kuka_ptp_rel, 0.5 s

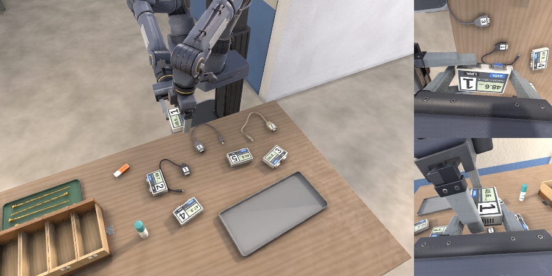R joints -44 80 35 56 117 -3 18, 383 505 1032, 16 94 -31, 98 -18 -4, 61. L joints 66 13 31 80 -16 73 -45, 378 533 1039, 13 -7 -99, 18 98 -5, 102. Torso joints 495. Camera 577 1083 1665, -29 -54 -79, -88 48 0

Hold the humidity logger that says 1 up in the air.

R: GRIP(51.4)
L: PTP_REL {A1 -0.92, A2 -2.59, A3 -0.24, A4 -6.51, A5 1.34, A6 8.09, A7 0.14}
